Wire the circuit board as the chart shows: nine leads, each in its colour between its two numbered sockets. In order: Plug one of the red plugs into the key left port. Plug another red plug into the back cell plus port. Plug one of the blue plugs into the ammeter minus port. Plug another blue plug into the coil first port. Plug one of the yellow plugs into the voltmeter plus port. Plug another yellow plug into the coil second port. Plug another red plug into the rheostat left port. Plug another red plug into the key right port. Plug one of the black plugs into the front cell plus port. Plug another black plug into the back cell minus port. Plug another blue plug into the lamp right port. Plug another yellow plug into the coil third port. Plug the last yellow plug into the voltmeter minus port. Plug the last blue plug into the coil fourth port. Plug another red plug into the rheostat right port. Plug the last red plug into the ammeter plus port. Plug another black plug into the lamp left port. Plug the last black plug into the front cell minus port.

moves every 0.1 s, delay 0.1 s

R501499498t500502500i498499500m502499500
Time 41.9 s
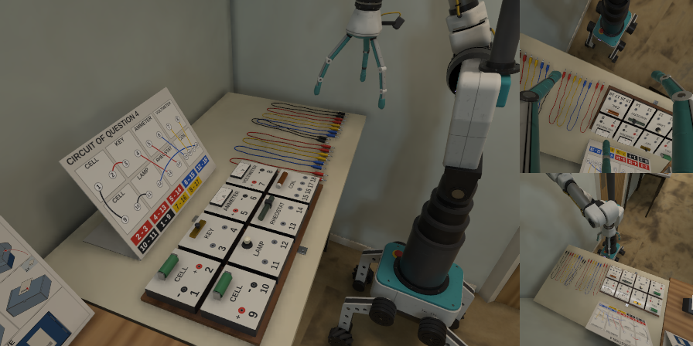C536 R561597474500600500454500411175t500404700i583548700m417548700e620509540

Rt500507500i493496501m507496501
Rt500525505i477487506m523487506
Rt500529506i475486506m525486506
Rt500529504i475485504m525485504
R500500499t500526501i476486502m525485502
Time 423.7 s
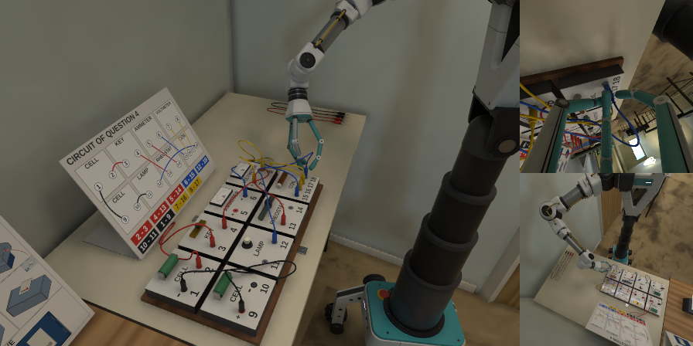C536 R531655469504571430555440442019t500498698i522513699m518490678e589548561

R502498499
hold
R502499499500500500500
hold
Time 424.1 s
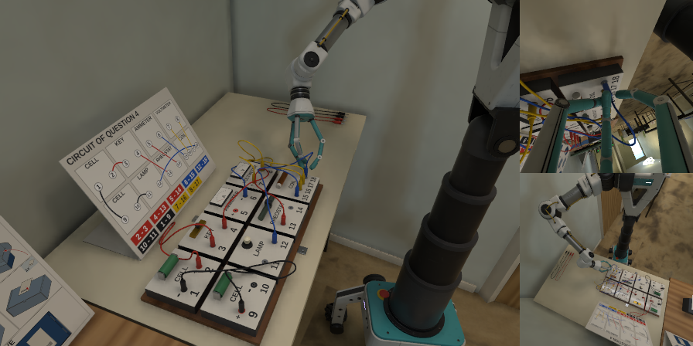C536 R532655469503571430556441442019t500498698i522513699m518490678e590547561

R501499498i490494498
Ri488493496
Ri488493496
Rt500501500i489493496
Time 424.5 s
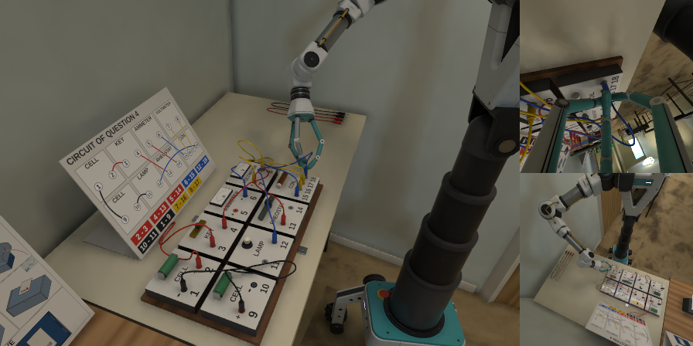C536 R532655469503571430556440442013t500498698i513508697m518490678e590547561

Ri489493495
Rt500502499
R501499499t500503498
Rt500504498
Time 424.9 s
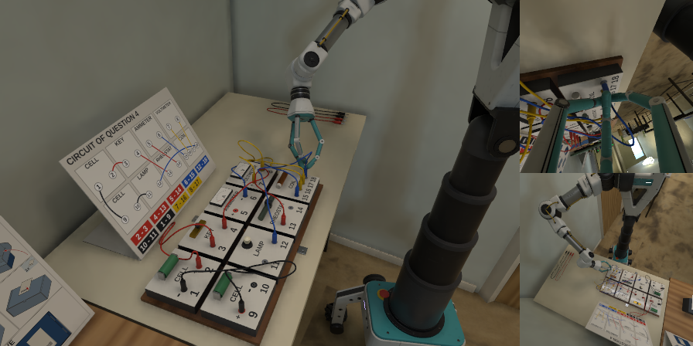C536 R532655469503571430556440442012t500497698i512507696m518490678e590547561

Rt500505498
Rt500506498
hold
hold
R502499499t500501500
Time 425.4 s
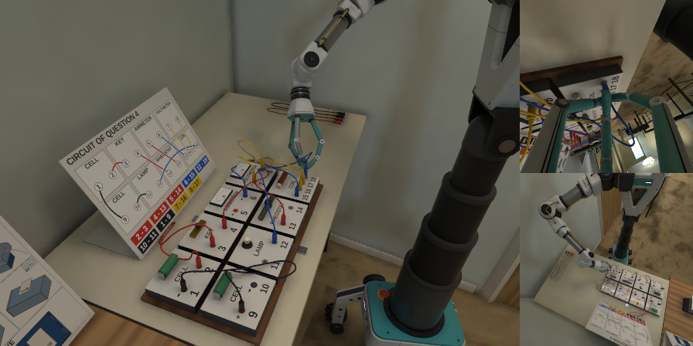C536 R532655469503571430556440442012t500498698i512507696m518490678e590547561

hold
R503501498
R503503498t500502500
R503505498t500503500
R503506499
R502507500
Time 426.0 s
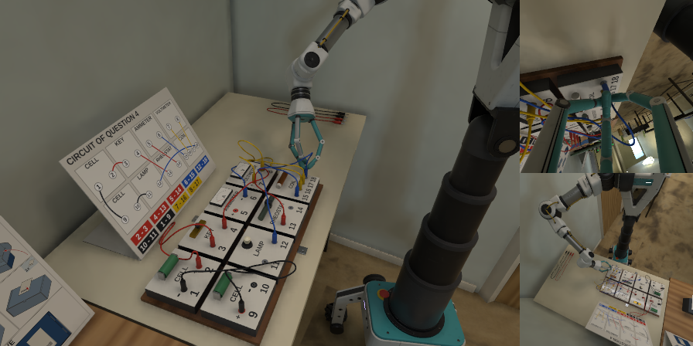C536 R532655469503571430556440442012t500500697i513508696m518490678e590548561

R503507500
R503508500
R503509499t500495501
R503510499t500491501
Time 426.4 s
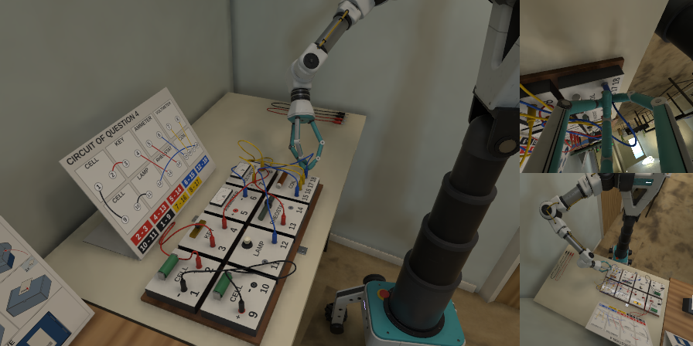C536 R532656469503571429556440442014t500503697i513511697m519490678e590549561

R504510500t500486503
R503510500t500485504
R503510501t500483506
Rt500484507
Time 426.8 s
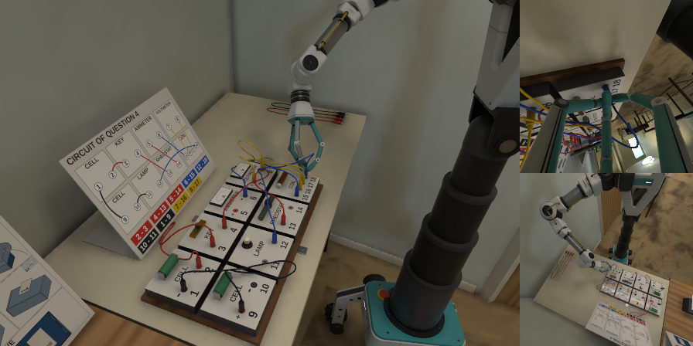C536 R532658469503571429556440443012t500501695i513510696m519490678e590549560

hold
R504506500
R504503499
R504499498
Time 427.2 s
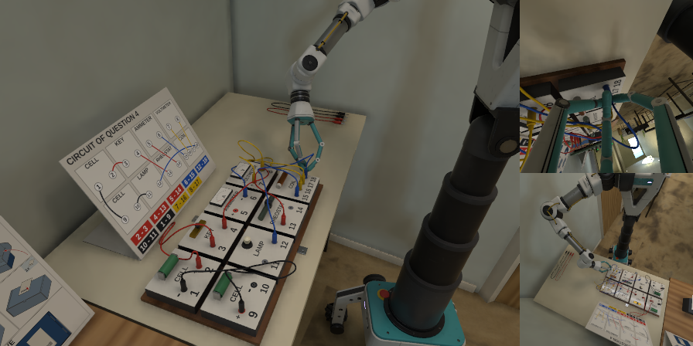C536 R532657469503570429556440443013t500501696i513510696m519490678e590549560

R503497498
hold
Rt500501500
Rt500505498
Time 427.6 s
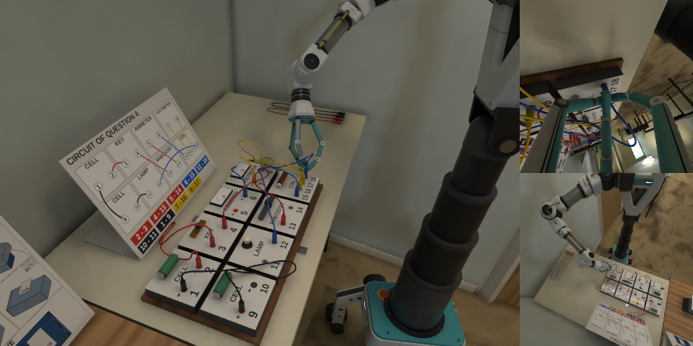C536 R532656469503571429556440442013t500495699i512506696m518489678e590549561

Rt500508497
Rt500508497
Rt500508498
Ri513507499
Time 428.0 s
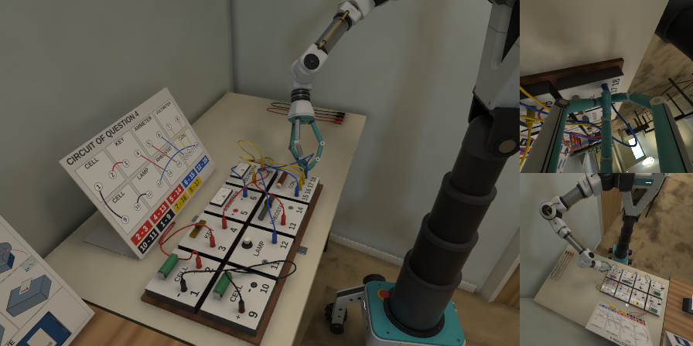C536 R532657469503571430556440442012t500499697i512508696m518489678e590549561

Ri512506498
Rt500504498i512505497
Rt500500499i507504500
Rt500497500i501501502
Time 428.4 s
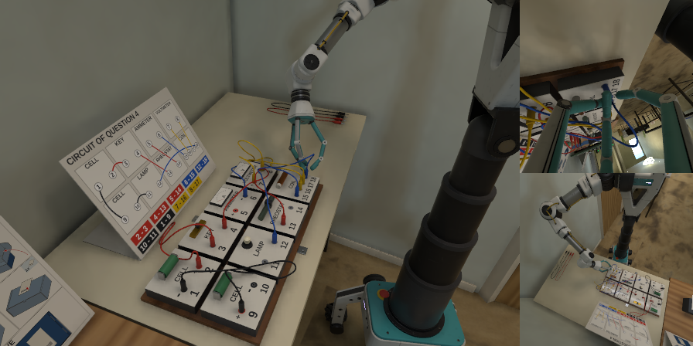C536 R532657469503571430556440442021t500502697i525513693m519490678e590549561

Rt500494501
Rt500493501i497499501
Rt500493502
Rt500494503
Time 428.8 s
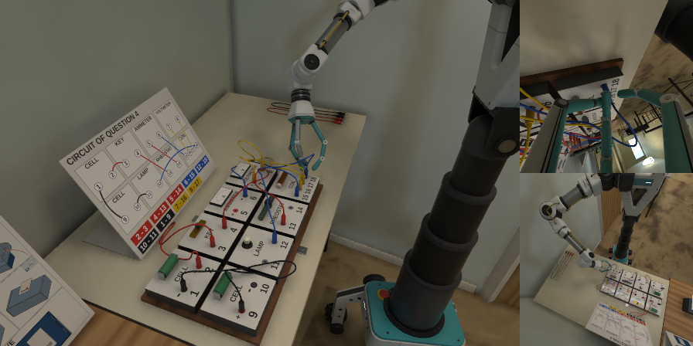C536 R532657469503571430556440442022t500497697i524514696m518490678e590549561

Rt500499503
Rt500505501
Rt500508498
Rt500511495
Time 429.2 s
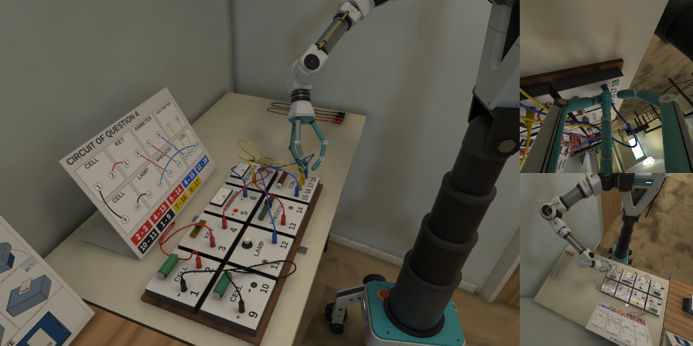C536 R532657469503571430556440442023t500495700i524514696m518490678e590549561

Rt500513492
R502497499t500511492
R502492505t500503497i500500501
R502483512t500498501i499499502
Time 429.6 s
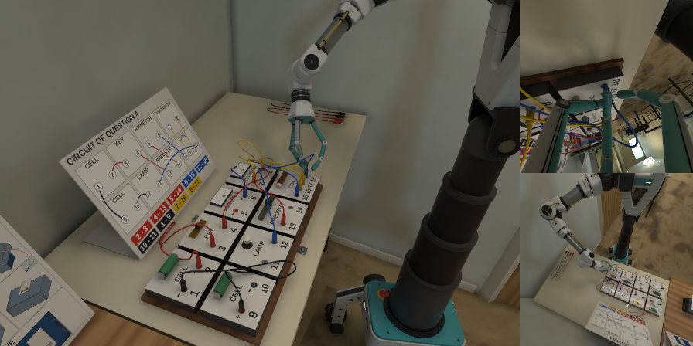C536 R532657469503571430556440442022t500504694i524514696m519490678e591549561

R502469519502502498500t500496503i499499503e515480512
R502457521503505495500t500496503e519472515
R501451522506510491500
R499452524508513487500
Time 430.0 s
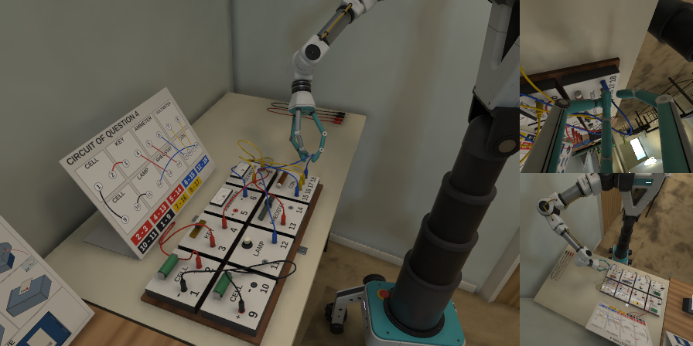C536 R533648475503572431552440439020t500499697i523513699m519489678e596541565

R496461529510516485500
R493471534510517484500
R490481537510517484500
R489487538510517483500
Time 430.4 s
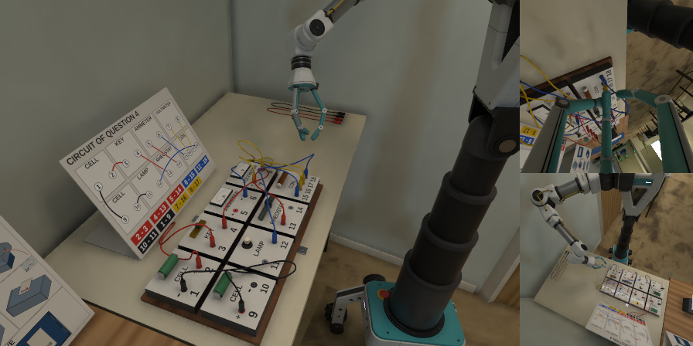C536 R531636485504578438531440426020t500499697i523513699m518489678e600534568

R489491536510517483500e494488499
R489494535511517483500
R490496534511517484500
R490497534511517484500
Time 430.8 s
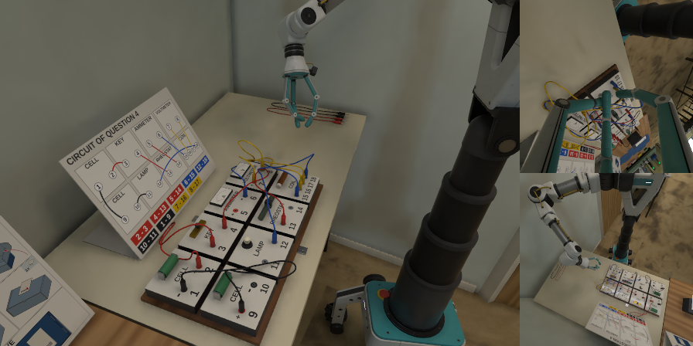C536 R528634498508584446505445417020t500499697i523513699m518489678e598531567

R492498534511517484500
R494498534511517483500
R497498534511517483500
R500498533511518484500
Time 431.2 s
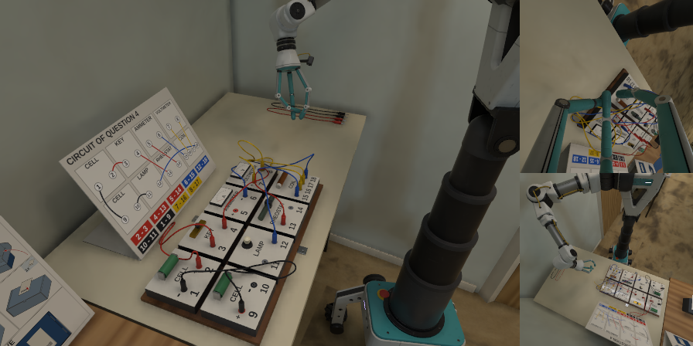C536 R525634509514587453480456412020t500499697i523513699m518489678e595530566

R504498533511518484500
R507498532511517484500e493495497
R511498531511517484500e492494497
R514499529511517484500
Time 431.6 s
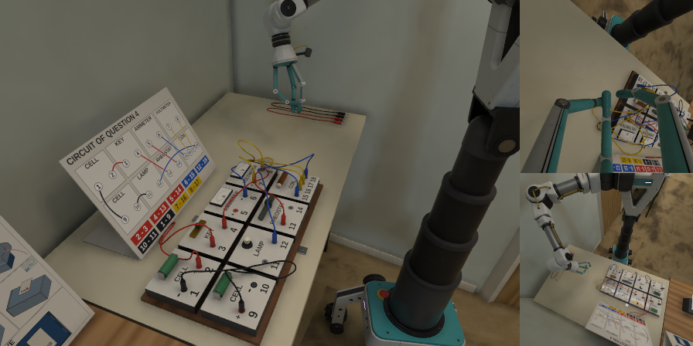C536 R527634521521589460456472415020t500499697i523513699m518489678e593528565

R518499528511517483500
R522499527511517483500
R524499525511517483500
R527499524511517484500
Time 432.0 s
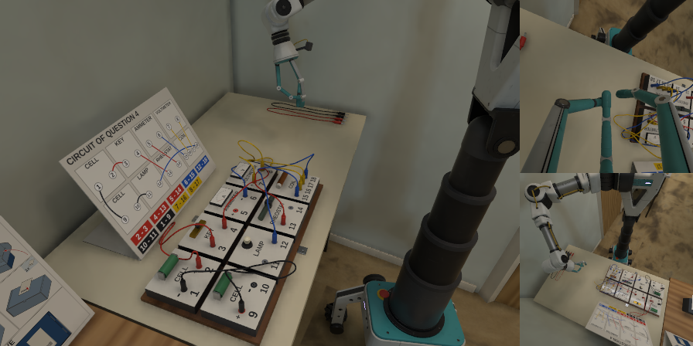C536 R533634530531589465437491423020t500499697i523513699m518489678e593527565

R529499523511517484500
R531500522510517484500
R532502523510517483500
R532504524510517483500
